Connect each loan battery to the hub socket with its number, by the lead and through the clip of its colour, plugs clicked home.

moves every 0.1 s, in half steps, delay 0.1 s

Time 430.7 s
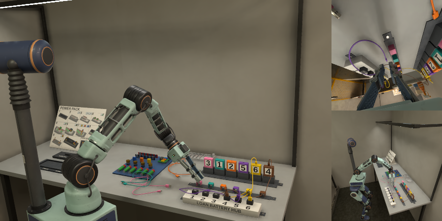C515 R527678613559572463554499584018e466570576

hold
hold
hold
hold
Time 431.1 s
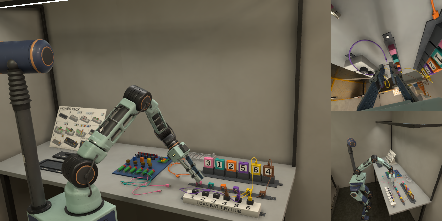C515 R527678613559572463554499584018e466570576

hold
hold
hold
hold
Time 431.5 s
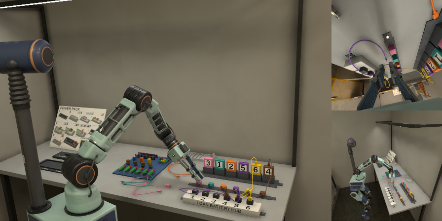C515 R527678613559572463554499584018e466570576

hold
hold
hold
hold
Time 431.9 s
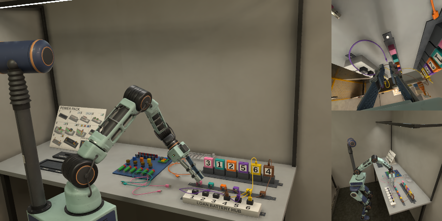C515 R527678613559572463554499584018e466570576

hold
hold
hold
hold
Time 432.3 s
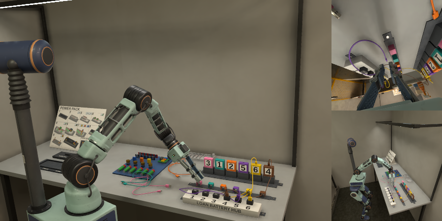C515 R527678613559572463554499584018e466570576

hold
hold
hold
hold
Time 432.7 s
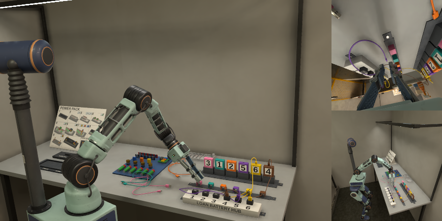C515 R527678613559572463554499584018e466570576

hold
hold
hold
hold
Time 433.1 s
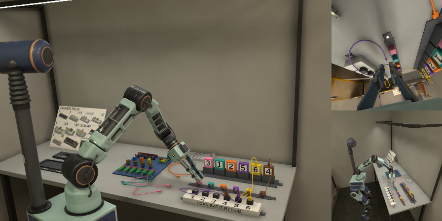C515 R527678613559572463554499584018e466570576

hold
hold
hold
hold
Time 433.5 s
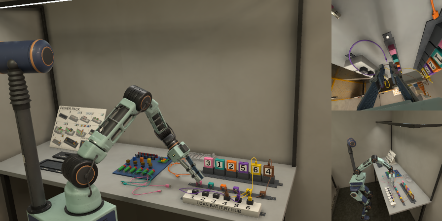C515 R527678613559572463554499584018e466570576

hold
hold
hold
hold
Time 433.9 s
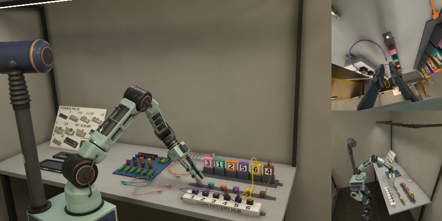C515 R527678613559572463554499584018e466570576

hold
hold
hold
hold
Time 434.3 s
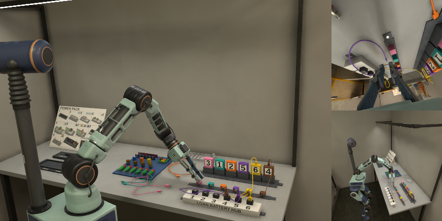C515 R527678613559572463554499584018e466570576

hold
hold
hold
hold
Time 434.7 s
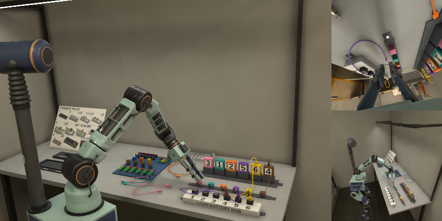C515 R527678613559572463554499584018e466570576

hold
hold
hold
hold
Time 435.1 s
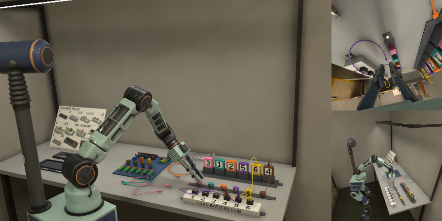C515 R527678613559572463554499584018e466570576

hold
hold
hold
hold
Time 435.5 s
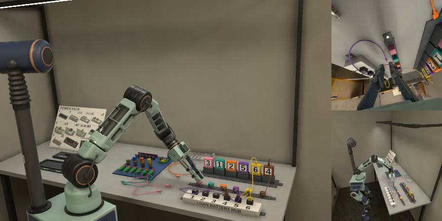C515 R527678613559572463554499584018e466570576

hold
hold
hold
hold
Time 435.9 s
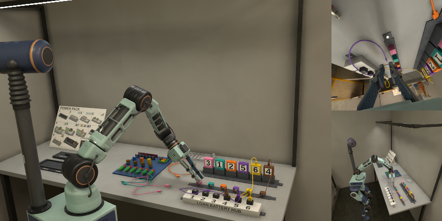C515 R527678613559572463554499584018e466570576

hold
hold
hold
hold
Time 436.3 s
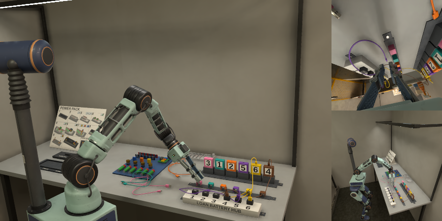C515 R527678613559572463554499584018e466570576

hold
hold
hold
hold
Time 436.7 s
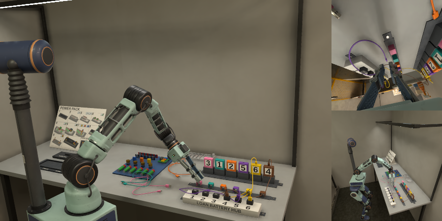C515 R527678613559572463554499584018e466570576

hold
hold
hold
hold
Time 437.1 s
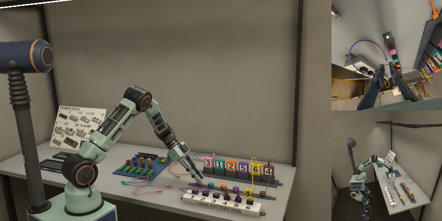C515 R527678613559572463554499584018e466570576

hold
hold
hold
hold
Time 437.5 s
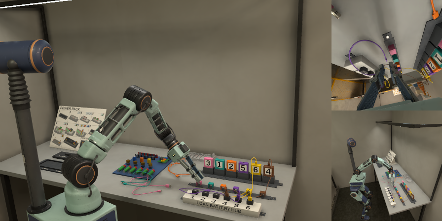C515 R527678613559572463554499584018e466570576

hold
hold
hold
hold
